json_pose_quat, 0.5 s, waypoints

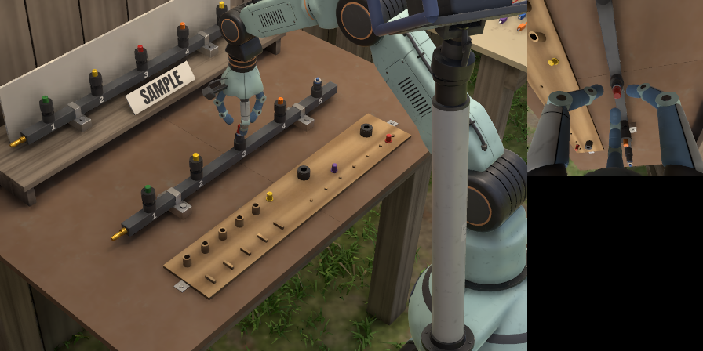R 562 -1 922, 1 1 -100, 78 -63 0, 39, tips 0 -28 147, 24 14 146, -24 14 146. Base. Camera -495 1148 2109, 49 -57 -65, -75 -66 2
{"arm": {"position": [0.562, -0.001, 0.922], "rotation": [0.003, -0.903, -0.430, -0.004], "gripper": 0.039, "thumb": [0.000, -0.028, 0.147], "index": [0.024, 0.014, 0.146], "middle": [-0.024, 0.014, 0.146]}, "base": [0.000, 0.000, 0.000]}

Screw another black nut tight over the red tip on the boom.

{"arm": {"position": [0.493, -0.028, 0.921], "rotation": [-0.001, -0.815, -0.579, -0.003], "thumb": [0.000, -0.029, 0.147]}}
